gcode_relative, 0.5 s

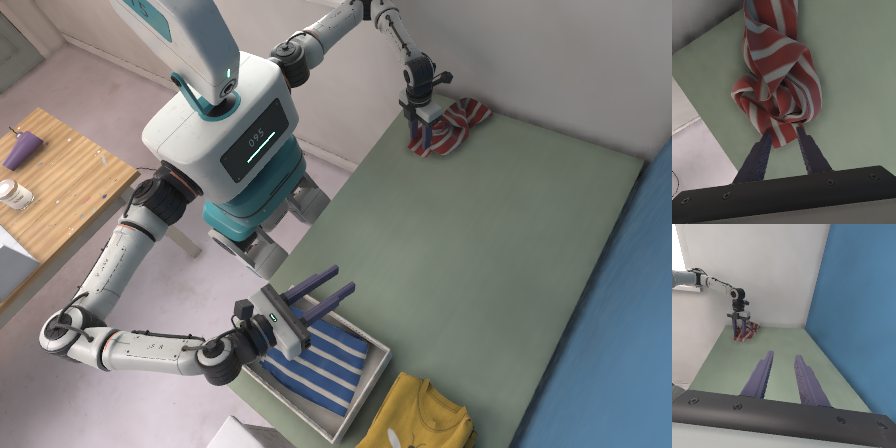R 493 -166 294, 24 92 -31, 97 -25 0, 39. L 341 393 40, -1 1 -100, 94 -35 -1, 46. Base. Camera 770 -321 1004, -43 30 -85, 80 57 -20

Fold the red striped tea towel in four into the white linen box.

T2 G91 G1 X-0.7 Y-0.3 Z-7.0
